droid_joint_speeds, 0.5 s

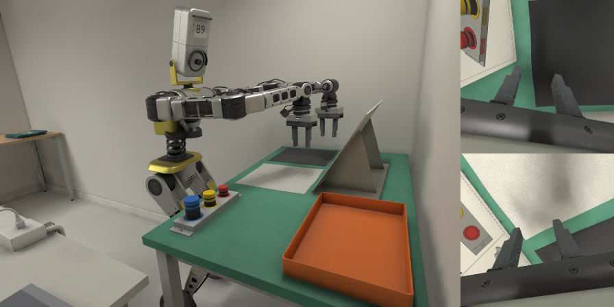R joints 88 -1 -81 54 -97 97 -13, 530 25 120, 0 0 -100, -92 39 0, 45. L joints 95 21 -96 41 -83 90 -92, 612 228 122, 0 -1 -100, -92 38 -1, 45. Torso joints 349. Base. Camera 718 -999 366, -43 87 -25, 90 43 -7

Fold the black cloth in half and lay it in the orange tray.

[0.00, 0.00, 0.00, 0.01, 0.00, 0.00, 0.01, 0.59, 0.00, 0.01, 0.00, 0.01, 0.00, 0.00, 0.00, 0.59, 0.000, -0.021, -0.002, 0.292]
